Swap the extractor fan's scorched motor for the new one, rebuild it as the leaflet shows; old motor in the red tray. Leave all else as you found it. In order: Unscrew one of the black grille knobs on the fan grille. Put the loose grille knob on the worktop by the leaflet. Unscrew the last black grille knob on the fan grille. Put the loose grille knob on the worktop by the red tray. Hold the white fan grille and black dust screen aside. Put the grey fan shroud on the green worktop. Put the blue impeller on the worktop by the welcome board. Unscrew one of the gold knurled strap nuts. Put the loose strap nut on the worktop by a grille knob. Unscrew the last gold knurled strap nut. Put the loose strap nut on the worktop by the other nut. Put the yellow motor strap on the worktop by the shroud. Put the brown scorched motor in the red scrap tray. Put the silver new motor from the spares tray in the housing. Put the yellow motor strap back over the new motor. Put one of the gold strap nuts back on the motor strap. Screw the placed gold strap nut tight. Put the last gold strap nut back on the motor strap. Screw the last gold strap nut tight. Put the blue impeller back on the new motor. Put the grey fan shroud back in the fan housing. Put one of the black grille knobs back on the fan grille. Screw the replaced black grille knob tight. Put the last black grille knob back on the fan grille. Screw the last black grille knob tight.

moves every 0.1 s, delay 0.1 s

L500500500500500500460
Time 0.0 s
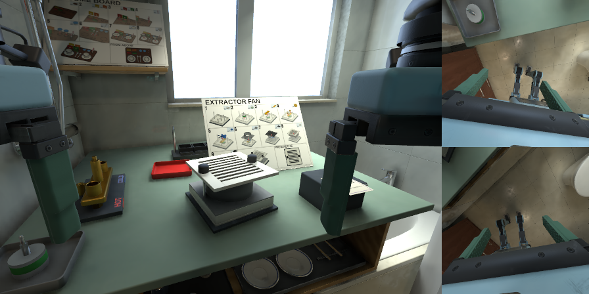C517 R540530285500600500599500489110e605505256 L454530287500600500599500490110e387512271 E506517

L502503500500500498460
L505507501499500494460
L511515501498500487460
L518524502498500479472
L524530502497500472500
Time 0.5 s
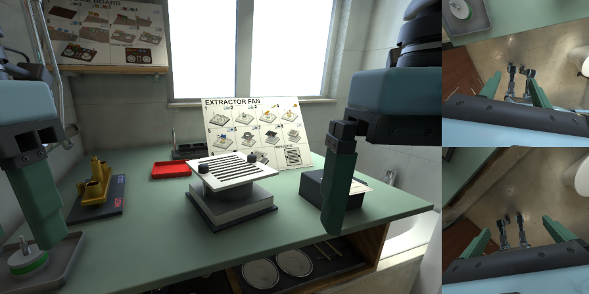C517 R540530285500600500599500489110e605505256 L458534287514599499598486489052e385516271 E506517

L527533502496500468500e471541489
L528534503496500466500e469544483
L528532503496500466500e472544481
L529532503496499467500e476541481
L529533504497497468500
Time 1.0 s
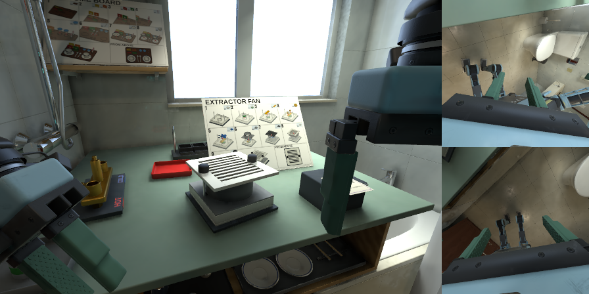C517 R540530285500600500599500489110e605505256 L472552289566575493574434492045e370537265 E506517

L531535505498492470500
L532537507499487472500
L527531506500487478500
L519522504501490485500
L514515503501492489500
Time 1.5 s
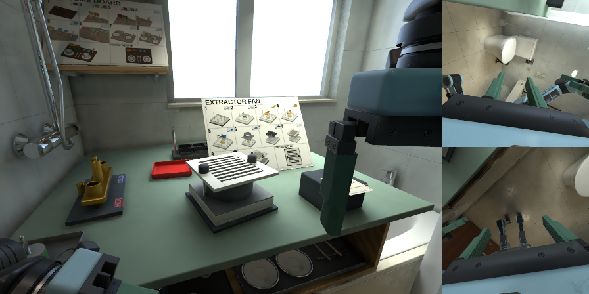C517 R540530285500600500599500489110e605505256 L487570292593536505536407502045e364555259 E506517

L513514503501493490500
L512515504501493491500
L511513502501494491500
L510510500501496493500
L508509499501497494500
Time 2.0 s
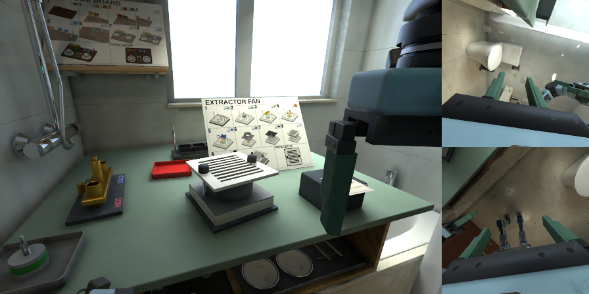C517 R540530285500600500599500489110e605505256 L494578293597519517519402503045e366559261 E506517

L506509501501497495500
L507508502501497495500
L507508503501496495500
L507508502502496495500
L506508502502496495500
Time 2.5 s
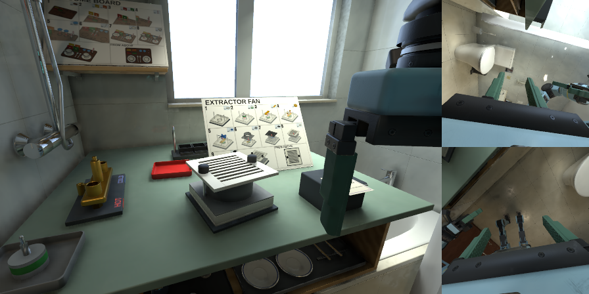C517 R540530285500600500599500489110e605505256 L498582294597509523509400502045e370577260 E506517

L507509502502496494500
L508509502502496494500
L505506502501497496500
hold
hold
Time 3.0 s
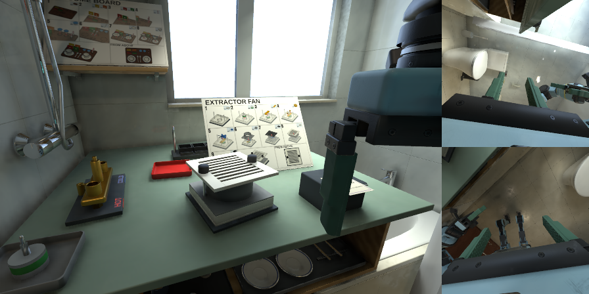C517 R540530285500600500599500489110e605505256 L501586295596500530500400500045e375595254 E506517

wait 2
R500498500e499502503 L500498500
R500493499e499504508 L500494500e501498497
R500488499e498503510 L500488500e502494496
R500485500e497498509 L500484499e502487497
R500481500e496492506 L500480499e501483498
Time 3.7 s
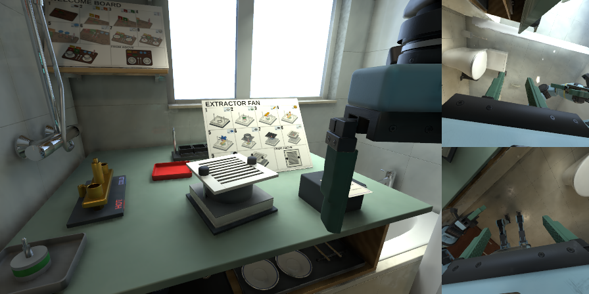C517 R540530285500600501599500489110e604509259 L501586295595500530500400500045e376596254 E506517

R500477500e496485502 L500476500e502482498
R500475500501500500500e496479498 L500475500501500499500e502482499
R499477499e497479497 L500478500e501482499
R500479499e498480497 L500480500e501482499
R500480500e498480497 L500480501e501482499
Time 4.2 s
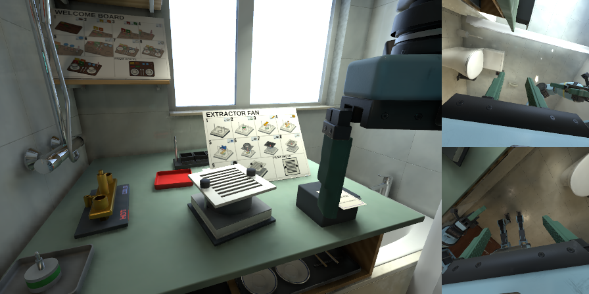C517 R540528288500600501599500489110e603511263 L501584298595499530500400499045e377597256 E506517

R500481500e499480497 L500480500e501482499
R500482500e499481497 L500481500e501482498
R500480500e498480497 L500480500e501481498
R500479500e498479497 L500480500e501480499
R500481500e499480497 L500480500e501481499
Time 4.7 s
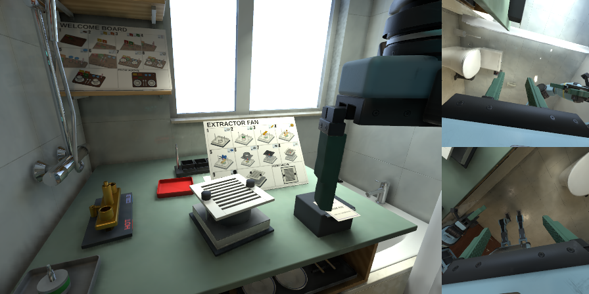C517 R541528291500600501599500489110e602511264 L502584301596499530499400499045e378598258 E506517

R500481500e499480497 L500481500e501481498
R500479500e498479497 L500479500e501479498
R500477500e498477497 L500477500e501478499
R500478500e498478496 L500478500e501478499
R500479499501500500500e499479496 L500479500e500477498
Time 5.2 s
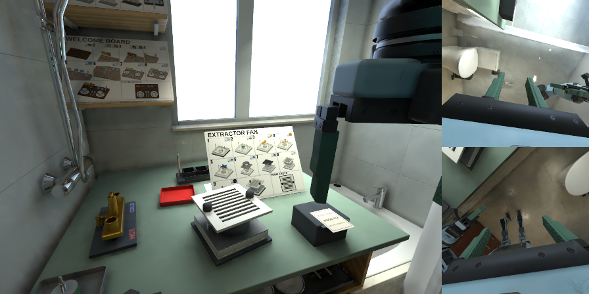C517 R541528294500600501599500489110e602511265 L502584305596499530499400499045e378598260 E506517

R500480499e499479496 L500479500501500500500e500476498
R500478499e498478496 L500478500e500475498
R500478499e497479496 L500479500e500475497
R500480499e498479495 L500480500e500474497
R500480500e498479494 L500479500e500472497
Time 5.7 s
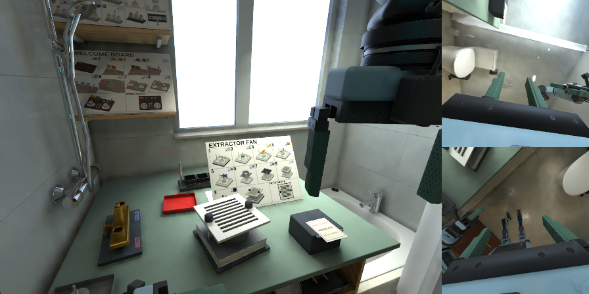C517 R542529299500600502599500489110e602513268 L503585310596499530499400498045e379598265 E506517

R500478500e496478494 L500478500500499500500e500470497
R500479500e496478493 L500479500e499468497
R500480500e496479492 L499480500e499467497
R500483501e495481492 L499483500e499466497
R500487501e495482490 L500488501499500500500e499462499
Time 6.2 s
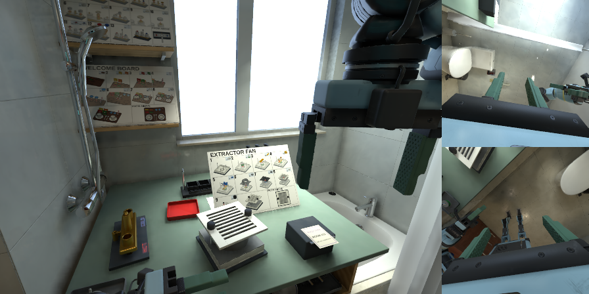C517 R543532308500600502599500489110e601515274 L504588319595499530499400498045e380596272 E506517

R500493502499500500500e496486491 L500493501e499461502
R500498503e497493495 L500498501498500501500e499474502
R501503504499500500500 L499503501e499490500
hold
hold
